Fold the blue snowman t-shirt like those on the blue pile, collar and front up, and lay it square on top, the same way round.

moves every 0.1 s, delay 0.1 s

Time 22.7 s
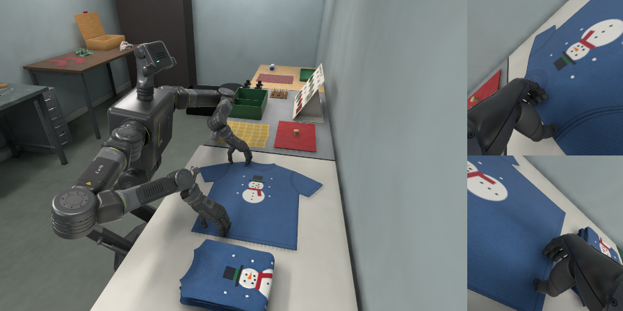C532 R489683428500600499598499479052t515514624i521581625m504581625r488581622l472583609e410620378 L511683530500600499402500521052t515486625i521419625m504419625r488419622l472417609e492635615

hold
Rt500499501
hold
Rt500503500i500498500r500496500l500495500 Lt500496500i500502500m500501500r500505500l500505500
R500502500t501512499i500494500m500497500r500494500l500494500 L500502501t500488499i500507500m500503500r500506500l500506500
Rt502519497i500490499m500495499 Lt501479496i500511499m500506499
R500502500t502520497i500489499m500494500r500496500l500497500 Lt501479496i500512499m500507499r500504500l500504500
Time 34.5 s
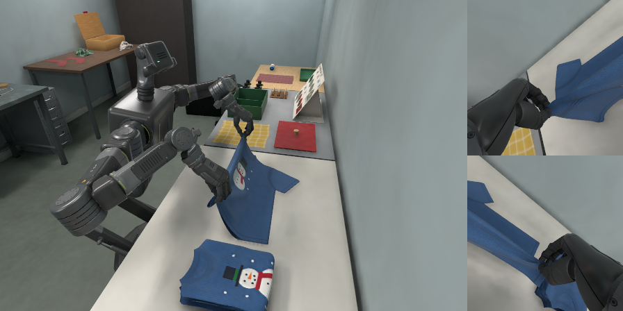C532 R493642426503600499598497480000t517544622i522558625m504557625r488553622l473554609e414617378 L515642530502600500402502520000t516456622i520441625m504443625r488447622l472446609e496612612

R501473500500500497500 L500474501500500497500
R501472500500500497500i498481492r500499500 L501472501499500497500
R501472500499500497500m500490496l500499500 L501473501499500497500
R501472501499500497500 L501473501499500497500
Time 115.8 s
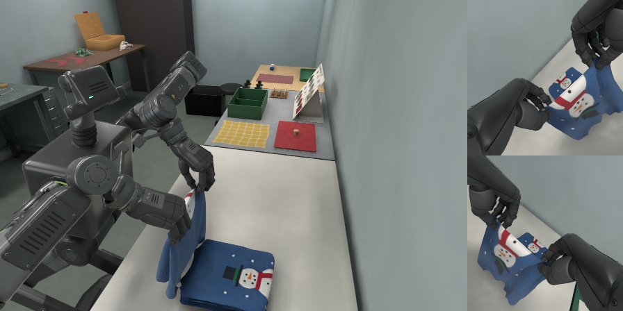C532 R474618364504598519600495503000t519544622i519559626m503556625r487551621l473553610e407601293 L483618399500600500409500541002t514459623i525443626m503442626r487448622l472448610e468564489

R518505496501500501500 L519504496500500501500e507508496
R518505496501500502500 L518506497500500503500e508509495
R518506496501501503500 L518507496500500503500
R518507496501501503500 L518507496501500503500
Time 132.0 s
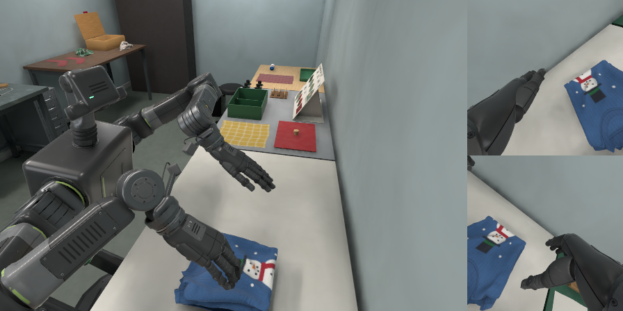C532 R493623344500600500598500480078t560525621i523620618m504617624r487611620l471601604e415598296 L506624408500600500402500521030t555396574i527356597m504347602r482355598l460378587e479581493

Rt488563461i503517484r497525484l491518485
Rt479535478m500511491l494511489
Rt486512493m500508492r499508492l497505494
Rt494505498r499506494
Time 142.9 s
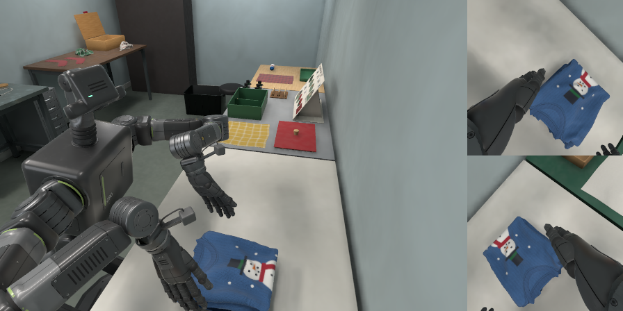C532 R485640363537566566519564426030t556604575i527643597m504653602r482645597l460623585e411605293 L490640396501565424448436444030t555396574i527356597m505346602r482355597l460378586e488615491

R499483501 L499483502
R499488501 L499488501
hold
R499497501 L499497501
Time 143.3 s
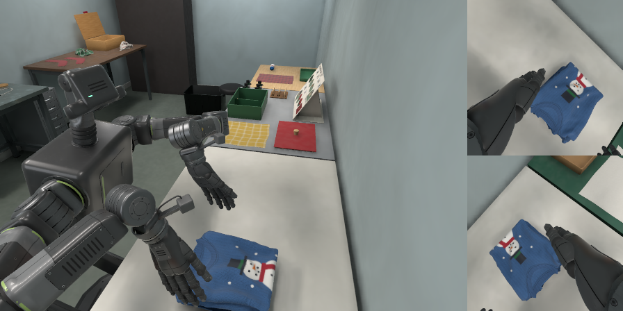C532 R485634362537566566519564426030t556604575i527643597m504653602r482645597l460623585e411603294 L490634397501565424448436444030t555396574i527356597m505346602r482355597l460378586e488613490

hold
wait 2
R499495501 L499496502
R499491500 L499491502
R499484499 L500484503
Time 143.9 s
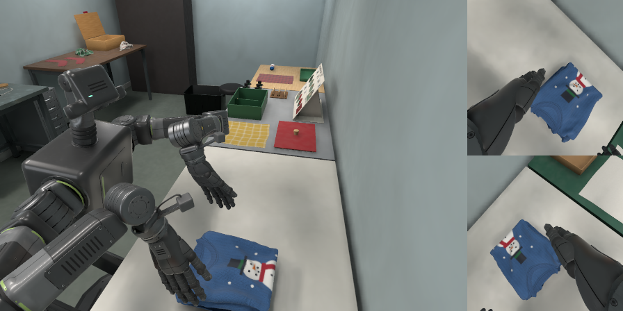C532 R485633362537566566519564426030t556604575i527643597m504653602r482645597l460623585e411603294 L490633397501565424448436444030t555396574i527356597m505346602r482355597l460378586e488612490

R499480498 L500480503
R498476498 L500476504
R498475499 L500475505
R498474499e499489502 L499474505e497478503
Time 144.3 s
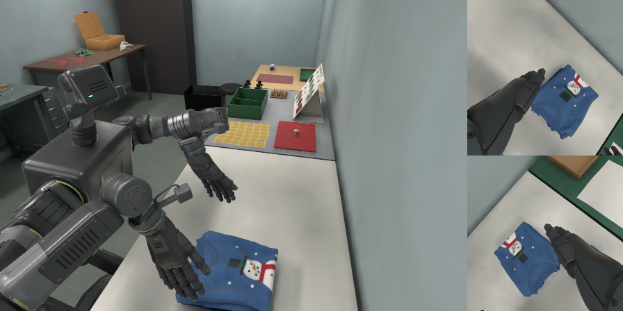C532 R484624361537566566519564426030t556604575i527643597m504653602r482645597l460623585e412601294 L491624398501565424448436444030t555396574i527356597m505346602r482355597l460378586e487607490

R498474498 L500475504e495473505
R498474498 L500474504e494473504
R498474498 L500474504e493474504
R499475498 L500475505e492474504
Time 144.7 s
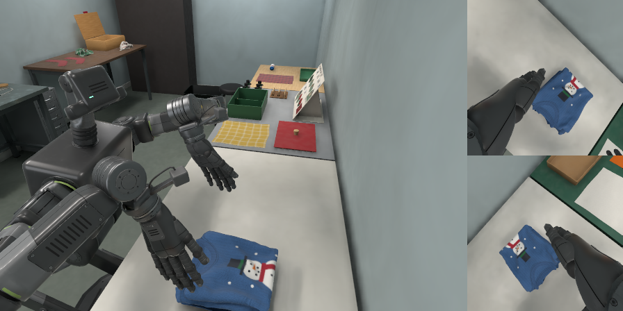C532 R484616360537566566519564426030t556604575i527643597m504653602r482645597l460623585e412596295 L491615399501565424448436444030t555396574i527356597m505346602r482355597l460378586e485597492

R499477498 L500477505e493479505
R499482499 L499482504e496488501
R499487500 L499488503
L499493501
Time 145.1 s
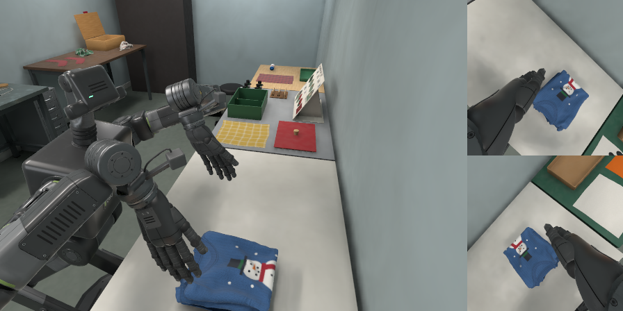C532 R484608359537566566519564426030t556604575i527643597m504653602r482645597l460623585e413594296 L491607401501565424448436444030t555396574i527356597m505346602r482355597l460378586e483591493

hold
hold
hold
L499499502
Lt511507505i499505506m500502503r500501501
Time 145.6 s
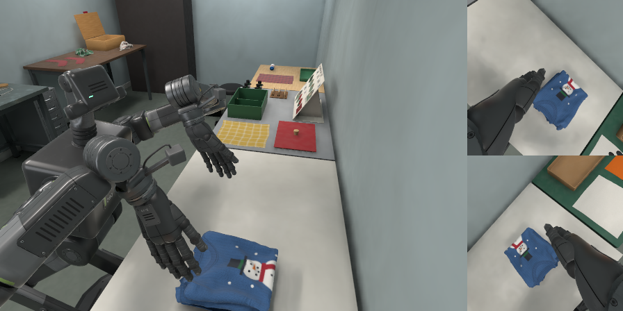C532 R484607359537566566519564426030t556604575i527643597m504653602r482645597l460623585e413593296 L491606400501565424448436444030t555396574i527356597m505346602r482355597l460378586e483590493

Lt523532521i497516516m499513512r501506506l501501501
Lt515562538i496526521m499529519r503512512l503502504
Lt480586545i496532521m499535518r504530520l507510511
Lt442587530m500533511r504525516l510517515
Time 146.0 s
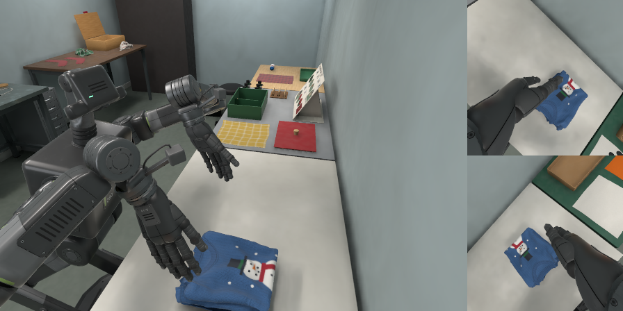C532 R484607359537566566519564426030t556604575i527643597m504653602r482645597l460623585e413593296 L491606401501565424448436444071t563468619i522386621m504379622r485376614l465383592e483590493

Lt450556513i498513506r502516509l508512511
Lt465529500m500510502r501512505
Lt487511497r501509503l502503502
Lt493505498
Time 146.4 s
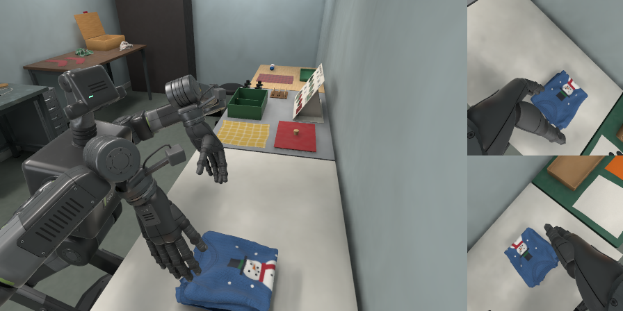C532 R484607359537566566519564426030t556604575i527643597m504653602r482645597l460623585e413593296 L491606401501565424448436444096t517511623i521394624m504393625r487392621l472396603e483590493

hold
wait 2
Rt505497502i499497503m500499501
Rt520476514i498488512m500491508r501497504
Rt519447533i496477520m500476517r502487512l502496505 Ll499498499
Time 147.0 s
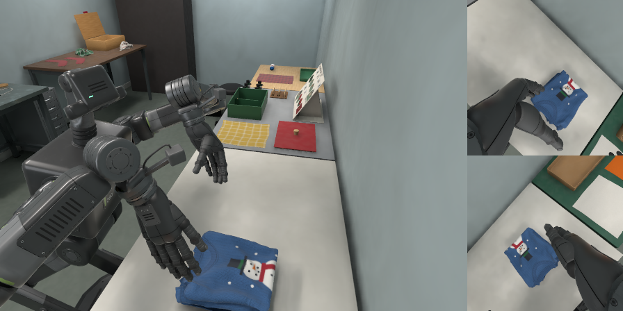C532 R484607359537566566519564426032t562598579i526640601m504651604r482645598l460623585e413593296 L491606401501565424448436444096t515512623i521394624m504394625r488393621l473397603e483590493

Rt493420544i495468522m500471517r504475519l505493508
Rt448409536i496476515m500465514r504475517l509487513
Rt446433519i498484508m500476508r503477512l509486512
Rt462463502m500485504r502485506l506490508
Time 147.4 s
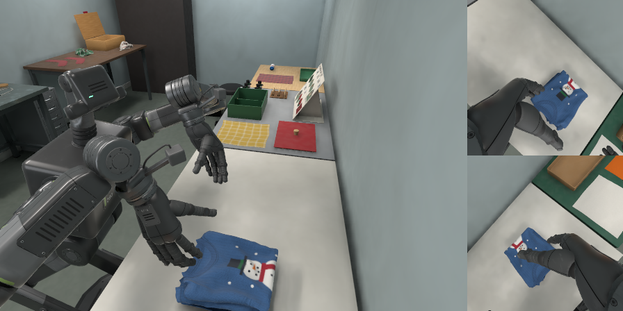C532 R484607359537566566519564426085t545512625i521610622m504616623r486620617l467613596e413593296 L491606401501565424448436444096t515512623i521394624m504394625r488393621l472395602e483590493

Rt487484497r501490503l503494504
Rt491494498
hold
hold
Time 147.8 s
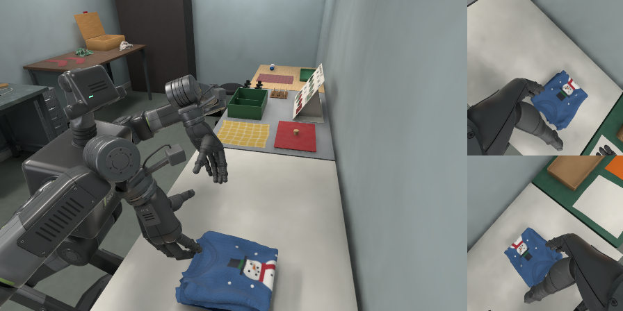C532 R484607359537566566519564426096t518488623i521606624m504607625r488607621l472604602e413593296 L491606401501565424448436444096t515512623i521394624m504394625r488393621l472395602e483590493

Rl500499501
hold
Rl500500501
hold
